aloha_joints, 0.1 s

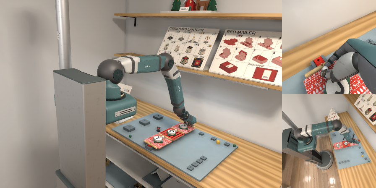R joints 3 80 76 -23 66, 749 -2 940, 45 53 -72, 62 -77 -18, 3, tips 14 34 125, 16 58 125, 7 45 62. Torso joints 905. Base. Camera -484 -718 1582, 68 66 -30, 71 -70 5
[0.057, 1.396, 1.332, -0.405, 1.159, 0.03, 0.014, 0.034, 0.125, 0.016, 0.058, 0.125, 0.007, 0.045, 0.062, 0.905, 0.000, 0.000, 0.000]

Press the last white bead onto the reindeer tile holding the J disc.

[0.057, 1.407, 1.322, -0.405, 1.159, 0.00, 0.016, 0.043, 0.122, 0.017, 0.050, 0.123, 0.007, 0.045, 0.062, 0.905, 0.000, 0.000, 0.000]
